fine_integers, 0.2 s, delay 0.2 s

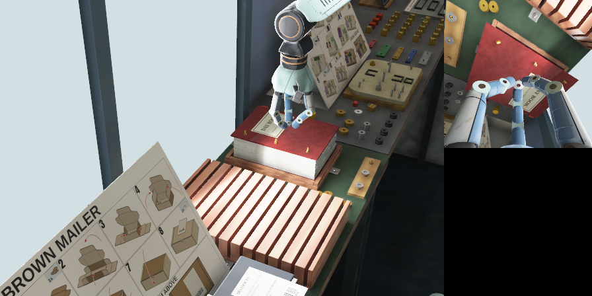R 465 89 122, -1 0 -100, 97 25 -1, 13, tips 0 -14 145, 14 8 146, -12 6 146. Base. Camera -257 1131 894, 55 -62 -56, -74 -67 0
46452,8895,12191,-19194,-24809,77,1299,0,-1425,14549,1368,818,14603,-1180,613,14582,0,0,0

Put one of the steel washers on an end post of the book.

52990,14159,12037,-19203,-24835,-55,56,0,-764,14252,368,120,14004,-187,249,14082,0,-2,0
